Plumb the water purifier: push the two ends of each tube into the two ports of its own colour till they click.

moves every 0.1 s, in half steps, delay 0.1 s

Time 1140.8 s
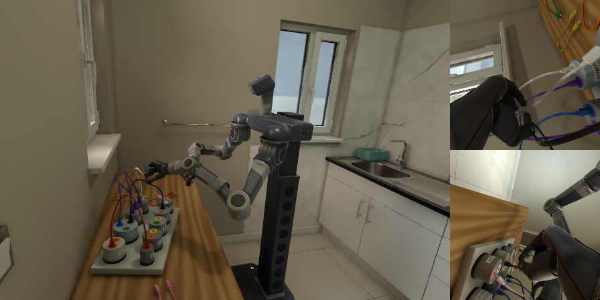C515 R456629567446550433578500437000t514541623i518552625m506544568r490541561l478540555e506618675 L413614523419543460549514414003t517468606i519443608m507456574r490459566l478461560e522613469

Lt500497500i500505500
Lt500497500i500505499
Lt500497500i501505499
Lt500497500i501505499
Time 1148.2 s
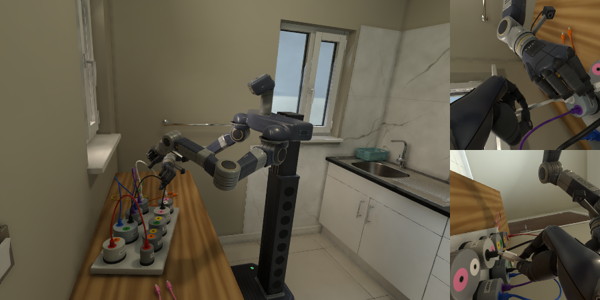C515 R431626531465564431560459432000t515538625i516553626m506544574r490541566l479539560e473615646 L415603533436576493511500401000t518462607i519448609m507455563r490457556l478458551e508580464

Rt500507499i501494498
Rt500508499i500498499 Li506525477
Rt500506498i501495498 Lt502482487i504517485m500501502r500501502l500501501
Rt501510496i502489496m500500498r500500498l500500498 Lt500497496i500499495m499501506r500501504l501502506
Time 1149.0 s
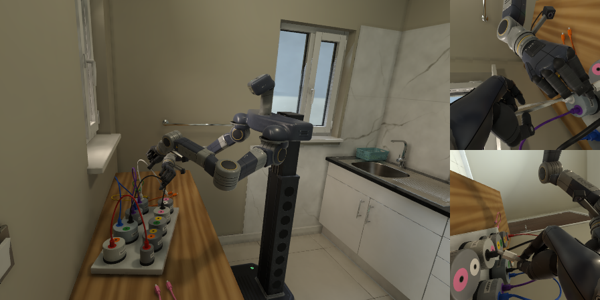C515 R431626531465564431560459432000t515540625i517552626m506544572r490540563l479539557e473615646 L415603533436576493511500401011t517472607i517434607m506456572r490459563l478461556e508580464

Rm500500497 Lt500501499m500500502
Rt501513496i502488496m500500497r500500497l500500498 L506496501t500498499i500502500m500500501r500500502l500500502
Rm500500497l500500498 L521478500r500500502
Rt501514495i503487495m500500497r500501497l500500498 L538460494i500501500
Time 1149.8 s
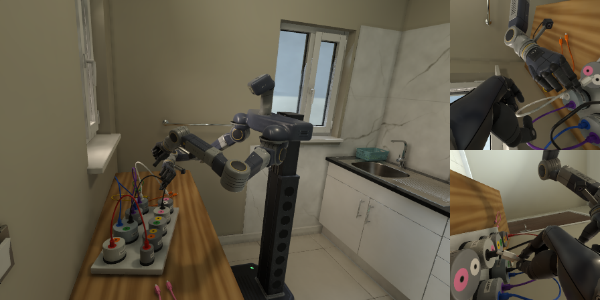C515 R432627531463561430561460432000t515539625i517551626m506544564r490541557l479541552e474617646 L426597522435576492512500401015t517474606i517432608m506456574r490460566l479461559e519580456

R512512511488502537500t501513496i502489496r499501499e542538511 L567558472498496511500
R513514514484502544500i502489496r500501499l500501499e559552506 L571572501497494512500
R513514514482502547500e568558498 L573576517496492514500
R513516514482502547500e569556492 L572574519496492514500
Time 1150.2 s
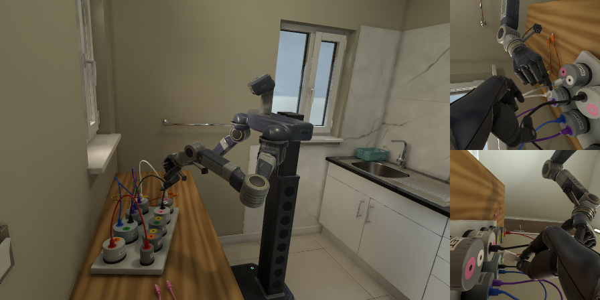C515 R433629533448543426570471434000t515539625i517551626m506545563r490542556l478542551e482624648 L439609519430571489515500401015t517474606i517432608m506456574r490460566l479461559e532589451

R509514512486502540500r500501500 L563564515498494511500
R507512508489500531500 L549552512499496509500
R504506505494500518500 L527530506
L510510503
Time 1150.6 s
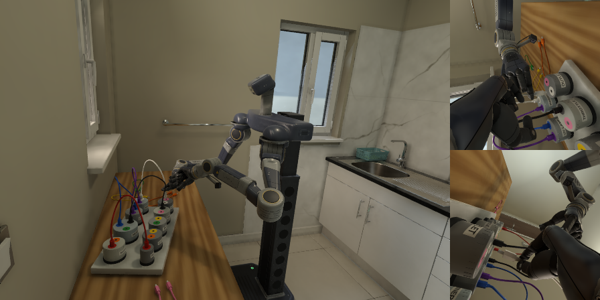C515 R434631535439520424575484436000t515539625i517551626m506545563r490543556l478542551e496634646 L451622521425564486519501402015t517474606i517432608m506456574r490460566l479461559e547601452

hold
R502500501500500500500 L501498503
hold
R502498501
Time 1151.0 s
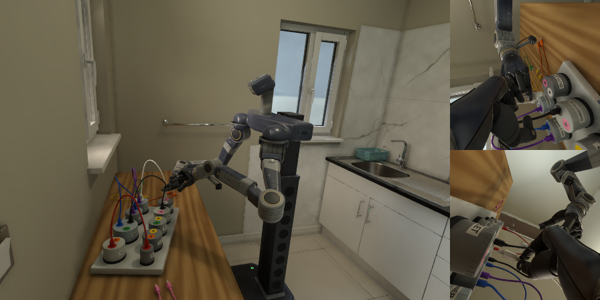C515 R434631535438519424575485435000t515539625i517551626m506545563r490543556l478542551e497635645 L451622521425564486519500402015t517474606i517432608m506456574r490460566l479461559e548602452

R502500501501500503500
R503506499507500508500
R505512499510500510500
R505514499508500509500
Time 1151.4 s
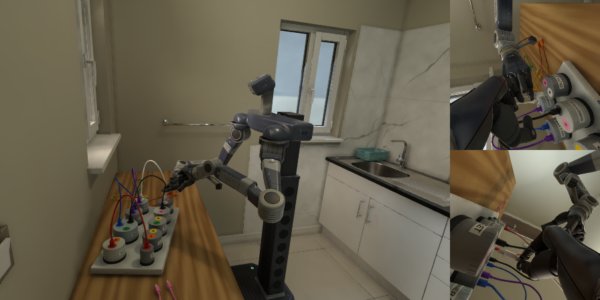C515 R434632535437519424575490435000t515539625i517551626m506545563r490543556l478542551e497635645 L451622521425564486519500402015t517474606i517432608m506456574r490460566l479461559e548602452

R504510500506500506500
R503506499
hold
hold
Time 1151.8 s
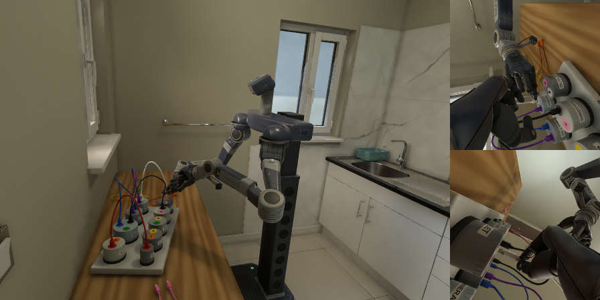C515 R435634534437520425576495435000t515539625i517551626m506545563r490543556l478542551e496634646 L451622521425564486519500402015t517474606i517432608m506456574r490460566l479461559e548602452

hold
R502502501498500499500
R501506503496500495500
R501512503
R502514501
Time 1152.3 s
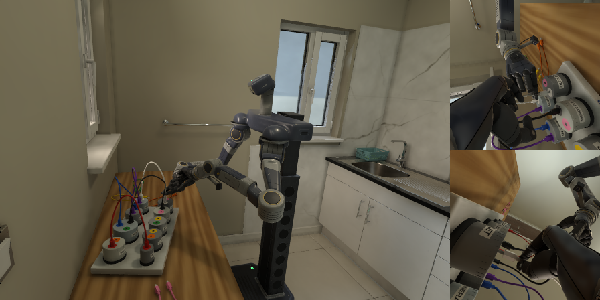C515 R435636535437520425576492435000t515539625i517551626m506545563r490543556l478542551e497635645 L451622521425564486519500402015t517474606i517432608m506456574r490460566l479461559e548602452

hold
R502506501t501516495i502486495
Rt502518493i503484493
Rt502521492i503482492
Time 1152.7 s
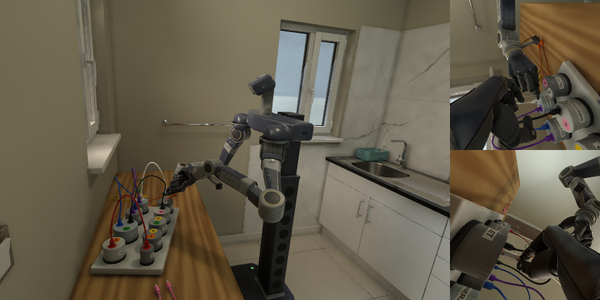C515 R435636534437519425576492435000t515539625i517551626m506545563r490543556l478542551e498636644 L451622521425564486519500402015t517474606i517432608m506456574r490460566l479461559e548602452

Rt502524491i504479491
Rt503528489i505476488
R502512501t502527489i504475488
R501516503
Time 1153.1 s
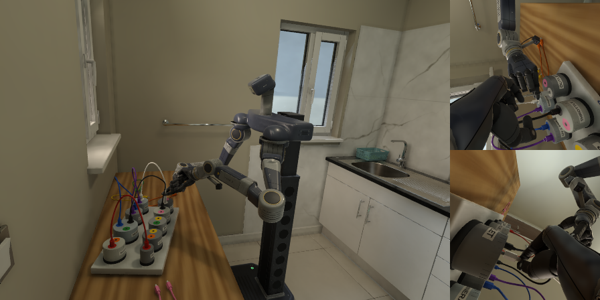C515 R435636535437519425576492435000t515540625i517552626m506545563r490543556l478542551e498636644 L451622521425564486519500402015t517474606i517432608m506456574r490460566l479461559e548602452

R500520504e502500501
R500524504
R498524503
hold
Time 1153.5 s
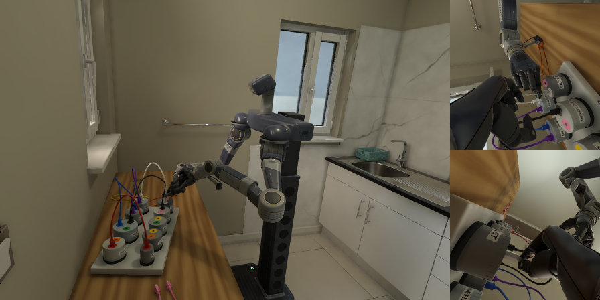C515 R435638535437518424576492435000t513542625i516553626m506545563r490543556l478542551e499636644 L452622521425564485519500402015t517474606i517432608m506456574r490460566l479461559e548602452

hold
hold
R496530502
R495538504
R493540505
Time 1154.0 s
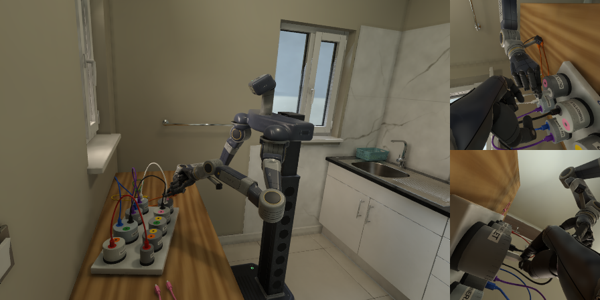C515 R435639535437518424576492435000t510543624i516554626m506545563r490543556l478542551e499636644 L451622521425564486519500402015t517474606i517432608m506456574r490460566l479461559e548602452

R492540507
R485540510
R480538514
R480538514
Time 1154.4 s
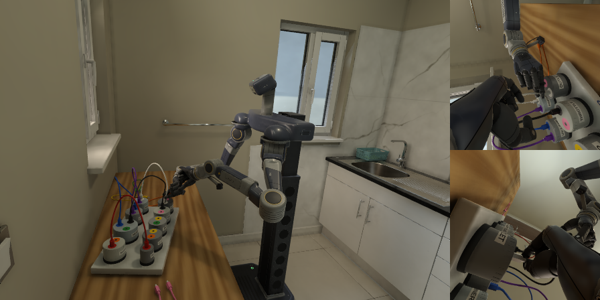C515 R434640536438517424576491436000t504546622i516556627m506545563r490543556l478542551e500637643 L452622521425564486519500402015t517474606i517432608m506456574r490460566l479461559e548602452

Ri506469486
hold
Rt513520492
hold
hold
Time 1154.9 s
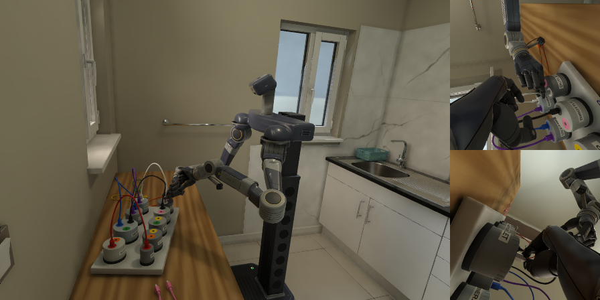C515 R434641536438518423576491436000t504547622i516558627m506545563r490543556l478542551e499637643 L452622521425564486519500402015t517474606i517432608m506456574r490460566l479461559e548602452

R489530512
R493522508
R500512504
R504502500
R508494498e496496507
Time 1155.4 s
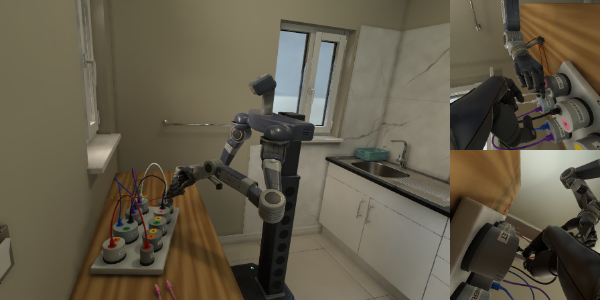C515 R434641535438519424576491435000t504547622i516557627m506545563r490543556l478542551e499637643 L451622521425564486519500402015t517474606i517432608m506456574r490460566l479461559e548602452

R507494500
hold
hold
hold
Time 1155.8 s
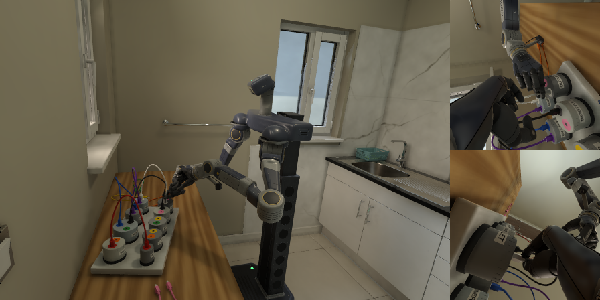C515 R435640535437520425575492435000t505546622i517554626m506545563r490543556l478542551e499636644 L451622521425564486519500402015t517474606i517432608m506456574r490460566l479461559e548602452

Ri505473487 Lt500497500i500503500
Rt511512496i503481492m500500502r500499502l500499501 Lt500495498i501505498m500500499r500500499
Rt510494501i500500498m500497504r500496504l501498505 Lt500498500i500502500m500500501r499500500
Rt509480502i498514499m500499509r500498508 Lt500495498i501506498m500500499r500500499l500500499
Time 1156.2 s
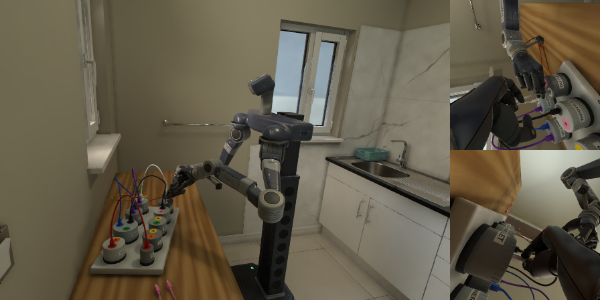C515 R435640534437520425576492435000t506545623i517553626m506545564r490543557l478541551e499636644 L451622521425564486519500402011t517471606i518435607m506456574r490460566l479461559e548602452

Rt509479501i498517499m500500506r500499505l501498507 Lt500501501i500499501m500500501r500500501l500501500
Rt506481500i498519499m500500504r500500503 Lt501497499i501505499m500500499r500500499l500500499
Rt501492500i499508500m500500502r500500502 Lt500502501i499498501m500500501r500500501l500500501
Rt500498500m500500502r500500502
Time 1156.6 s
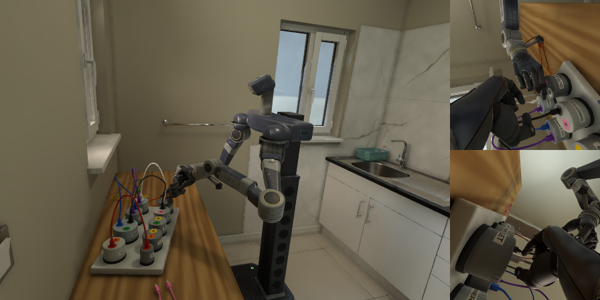C515 R435640535437520425576492435016t515525624i515569625m506544571r490541563l479539558e499636644 L451622521425564486519500402009t517470606i518436607m506457574r490460566l479461559e548602452

Ri500498501m500500502r500500502l500500501 L502496501500498500500i499497501
R508496509t499502500m500500502r500500502 L501472503502490492500
R515492518m500500502 L498442503507480481500
R520490525t500501500 L498414503511470474500t500501500
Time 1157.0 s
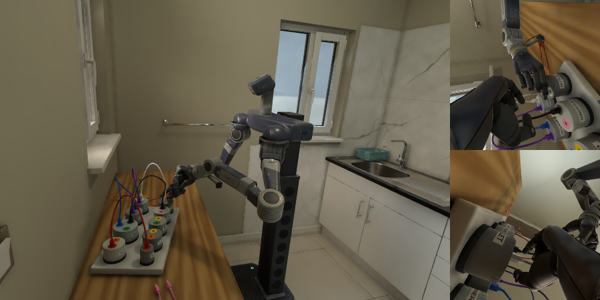C515 R436640536437520425575492435019t515523624i515571626m506543573r490540566l479539560e501637645 L451618521429568483524501403010t517471606i517435608m506457574r490460567l478461560e543599451

R522486529 L497398501513462469500e414410497
R528484532 L500404484514458467500e436406495
R532482537 L509422461516456468500
R533482540503498499500e532500521 L519452430518458473500
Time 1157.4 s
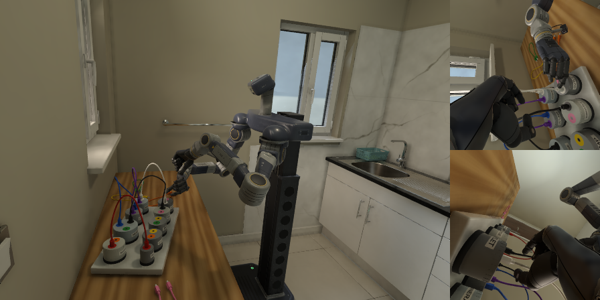C515 R441637542437520425575492435018t515524624i515570626m507543574r490540566l479539560e510638648 L451599518453584473551501414011t517472606i517435608m506457574r490460567l478461560e530581451

R530482540504496498500e524496526 L526478407519460479500
R528488544506496497500e519492527 L527494393520460481500
R525492544509494496500 L527496393519460483500
R524494546511494497500 L526494395518460485500
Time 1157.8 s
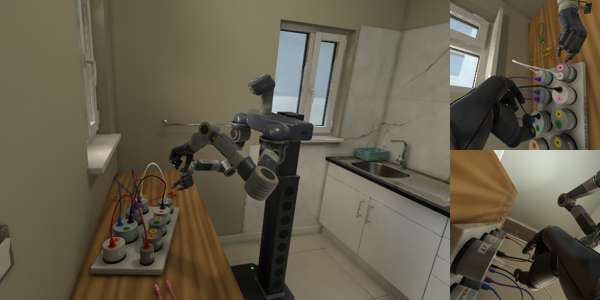C515 R447634551439524424577493436018t515524624i515570626m507543574r490540566l479539560e515637653 L457595498476594476575502433011t517472606i517435608m506457574r490460567l478461560e542581447

R523494548512494495500 L526494395517460487500e556500491
R523494548510494494500 L528494396516460488500e555498492
R524494546510492494500 L528494396515460490500e549502496
R524494546512492495500 L529494397515460495500e545502498
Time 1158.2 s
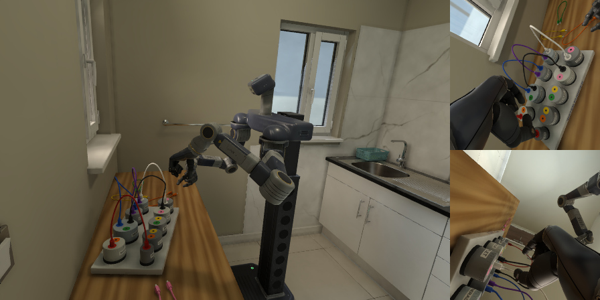C515 R452633560443531424579495439018t515524624i515570626m507543574r490540566l479539560e517635658 L462594478490598483590501455011t517472606i517435608m506457574r490460567l478461560e551582445

R523494548511494497500 L530494395514460496500e542498499
R523494548509494496500 L530494395511460497500e537498500
R524494546510492494500 L530494395511460497500e534496501
R524496546512492495500 L529494397510460499500e527496502
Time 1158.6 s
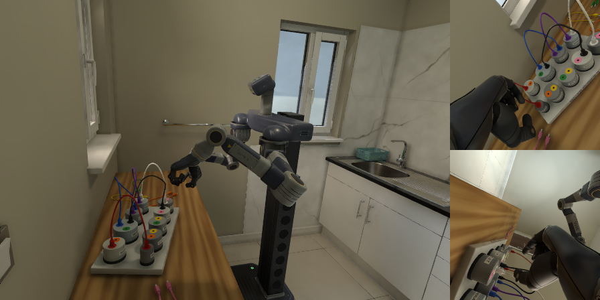C515 R458632571449540424582498443018t515524624i515570626m507543574r490540566l479539560e520630667 L469593452498600493599501488011t517472606i517435608m506457574r490460567l478461560e563582445

R523496548512494495500 L529494397507460500500e521490500
R523494548510494494500 L529494397504460500500e521488500
R522494545509494496500 L531494398503460499500e516486500
R521496544511494497500 L531494398500460500500e512484500
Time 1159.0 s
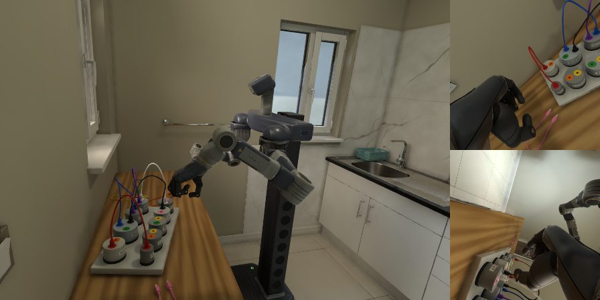C515 R462631580454547425585499447018t515524624i515570626m507543574r490540566l479539560e523626671 L475592432500600499599501515011t517472606i517435608m506457574r490460567l478461560e566580445

R519496539509494496500 L530494400500460500500
R516496532506496497500 L528494412500464500500
R513496526506496497500 L522496430500472500500
R507498516 L512496459500484500500
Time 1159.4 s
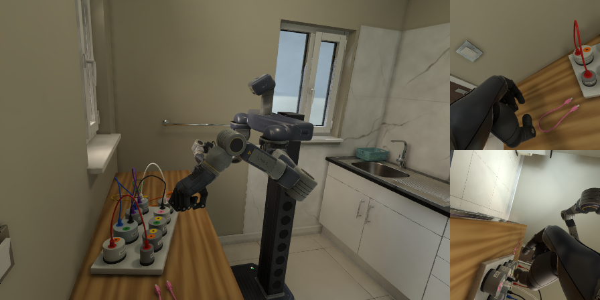C515 R467631589458553427587500450018t515524624i515570626m507543574r490540566l479539560e526622676 L481591409500600500589500545011t517472606i517435608m506457574r490460567l478461560e567577445

hold
L502498501
hold
hold
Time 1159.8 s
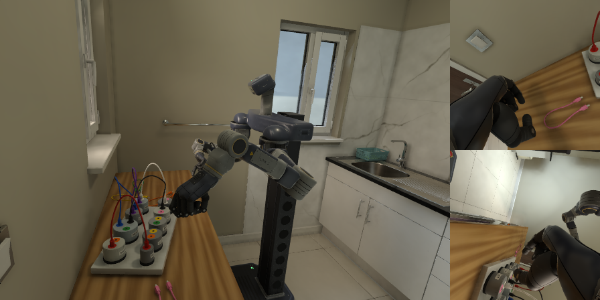C515 R467631590459555427587500451018t515524624i515570626m507543574r490540566l479539560e525621676 L482591405500600500587500549011t517472606i517435608m506457574r490460567l478461560e567576445

hold
B500504500
B499514498
B498527496
B497533496
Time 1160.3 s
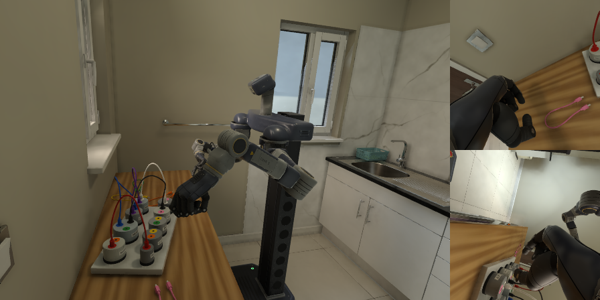C515 R468631589459554427587500451018t515524624i515570626m507543574r490540566l479539560e526621674 L482590404500600500587500549011t517472606i517435608m506457574r490460567l478461560e568576443

B498527497
R505498496 B499513499
hold
hold
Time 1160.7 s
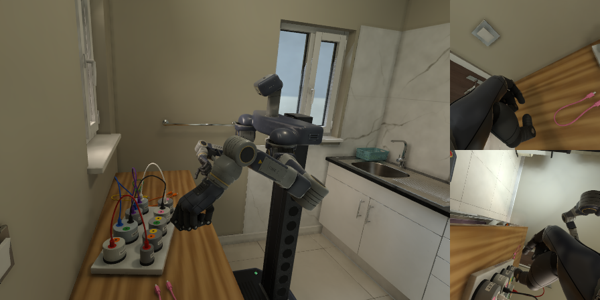C515 R473630576458555428587501450018t515524624i515570626m507543574r490540566l479539560e531621664 L486592391500600501588499548011t517472606i517435608m506457574r490460567l478461560e570576433

L497490517497500501500
hold
hold
L505504491
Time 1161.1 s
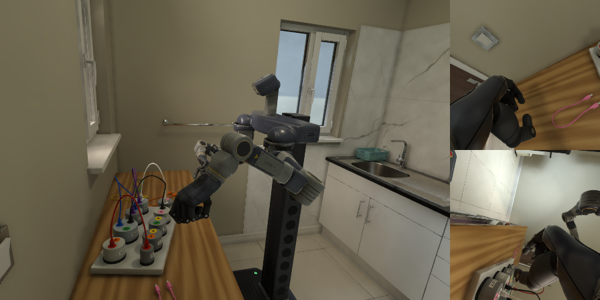C515 R472631580458555427587500450018t515524624i515570626m507543574r490540566l479539560e531621664 L484590395500600500588500548011t517472606i517435608m506457574r490460567l478461560e570577433

hold
hold
hold
L502524504
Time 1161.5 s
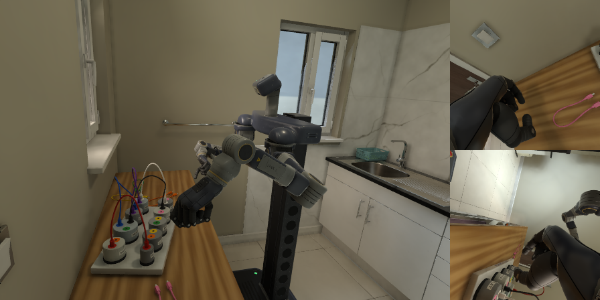C515 R472631579458555427587500450018t515524624i515570626m507543574r490540566l479539560e531621664 L485591394500600500588500548011t517472606i517435608m506457574r490460567l478461560e570577433

L503556499
L503582499
L502594501e516552512
L501598503
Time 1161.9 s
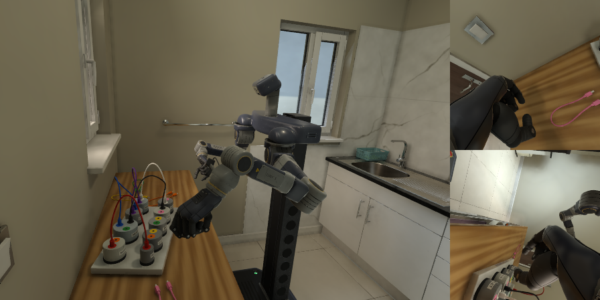C515 R472631579458555427587500450018t515524624i515570626m507543574r490540566l479539560e531621664 L485602394500600500588500548011t517472606i517435608m506457574r490460567l478461560e572584434

L502598504
L502600504
L501600503e507552520
L502600501e505546519
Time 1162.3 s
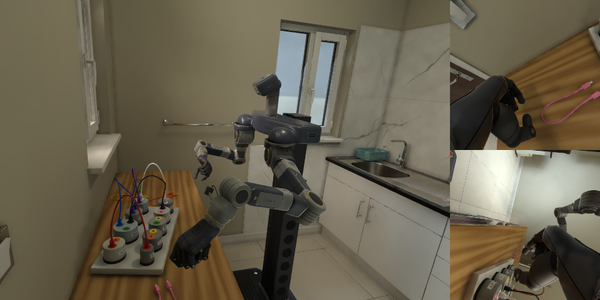C515 R472631579458555427587500450018t515524624i515570626m507543574r490540566l479539560e531621664 L485627394500600500588500548011t517472606i517435608m506457574r490460567l478461560e575599439

L502600501e501546522
L502598501e498546524
L502596501e496542523
L502584501
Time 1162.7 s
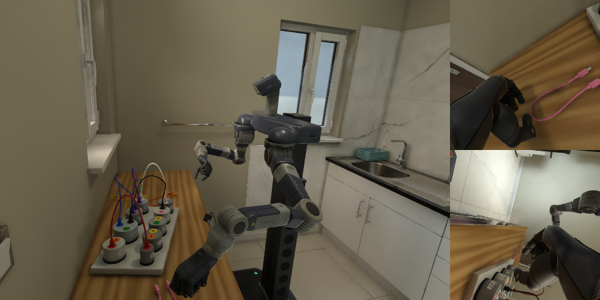C515 R472631579458555427587500450018t515524624i515570626m507543574r490540566l479539560e531621664 L485646394500600500588500548011t517472606i517435608m506457574r490460567l478461560e575606443

L502564504
L502534504
L502510501
hold
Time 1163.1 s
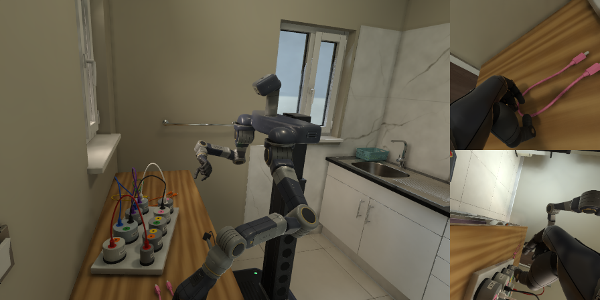C515 R472631579458555427587500450018t515524624i515570626m507543574r490540566l479539560e531621664 L485660394500600500588500548011t517472606i517435608m506457574r490460567l478461560e574613446

hold
hold
hold
L497516510
L493536517
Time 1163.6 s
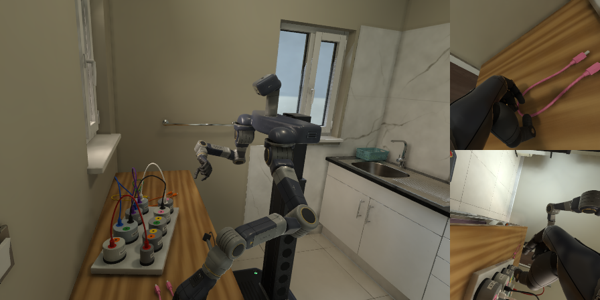C515 R472631579458555427587500450018t515524624i515570626m507543574r490540566l479539560e531621664 L485661394500600500588500548011t517472606i517435608m506457574r490460567l478461560e574613446

L493542517
L496536511
L499530506
L501526503e497504501
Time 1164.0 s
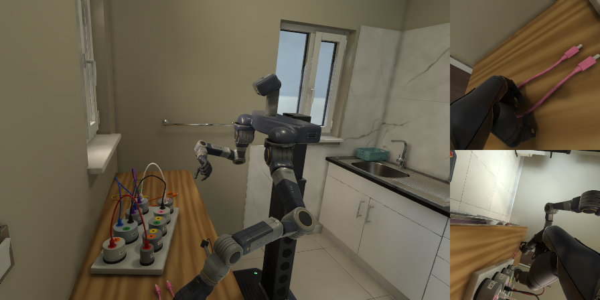C515 R472631579458555427587500450018t515524624i515570626m507543574r490540566l479539560e531621664 L483669397500600500588500548011t517472606i517435608m506457574r490460567l478461560e573616449

L502514501
hold
hold
Lt500495500i500504500
hold
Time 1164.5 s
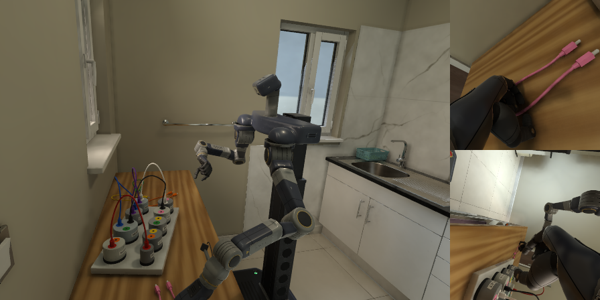C515 R472631579458555427587500450018t515524624i515570626m507543574r490540566l479539560e531621664 L483672397500600500588500548011t517472606i518435607m506457574r490460567l478461560e573617449

hold
Li500504500
Li500504501
Lt500499501i500504501
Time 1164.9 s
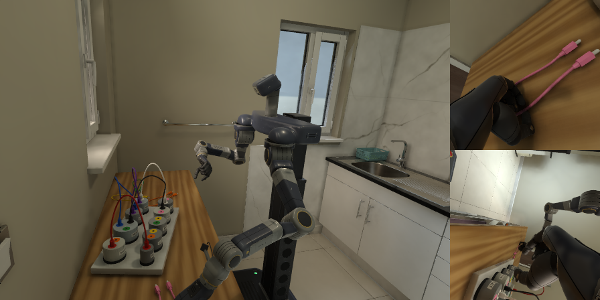C515 R472631579458555427587500450018t515524624i515570626m507543574r490540566l479539560e531621664 L483672397500600500588500548004t518467606i518438607m506457574r490460567l478461560e573617449

Lt500498500i500504500
Lt500497500i501505500
Lt500497500i501505500
Lt500497500i500504501
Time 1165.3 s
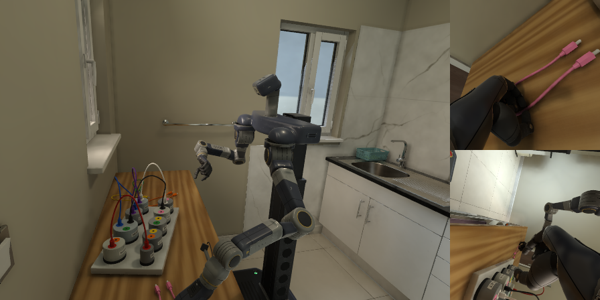C515 R472631579458555427587500450018t515524624i515570626m507543574r490540566l479539560e531621664 L483672397500600500588500548000t517465606i519443607m506457574r490460567l478461560e573617449

Lt500497500i500504500
Li500504500
Lt500496499i501505499
Lt500495499
hold
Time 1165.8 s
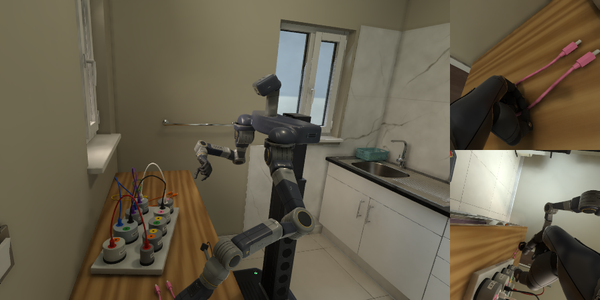C515 R472631579458555427587500450018t515524624i515570626m507543574r490540566l479539560e531621664 L483672397499600500588501548000t517463607i519447608m506457574r490460567l478461560e573617449

Lt501490494i502509494m500500499r500500498l500500499
Lt503480486i504518486m500500497r500500497l501500497
Lt504473479i506524479
L503498502m500500497r500500497
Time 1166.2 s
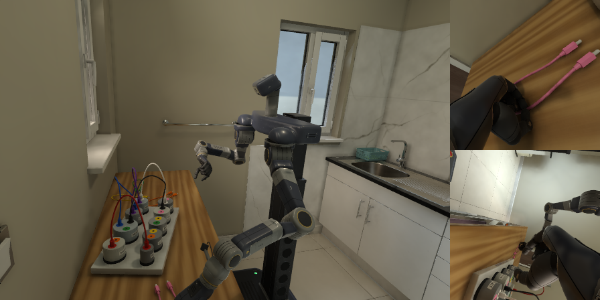C515 R472631579458555427587500450018t515524624i515570626m507543574r490540566l479539560e531621664 L483672397499600500588501548000t517462607i519447608m506457573r490460565l478461559e573617449

L503490502m500500497r500500497l501500497
L502476501m500500497
L500460500498502499500m500500497r500500497
L501448503498506499500i506525479m500500497r500500497l500500498
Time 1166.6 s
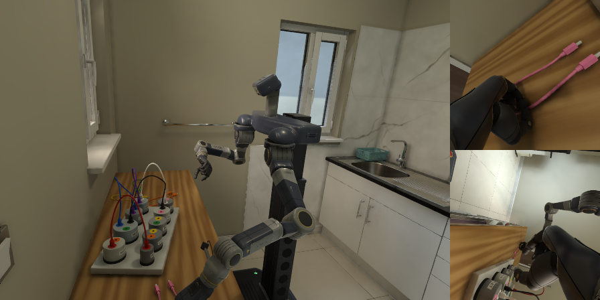C515 R472631579458555427587500450018t515524624i515570626m507543574r490540566l479539560e531621664 L483670397500600500588500548000t517461607i519447608m506456569r490460562l479461555e573616449

L501434503500512500500m500500497l500500498
L502420501500516500500i506525478m500500497r500499497l500500498
L502406501498518499500t505473478m500500497l500499498e506454473
L502398501497522501500e503448471
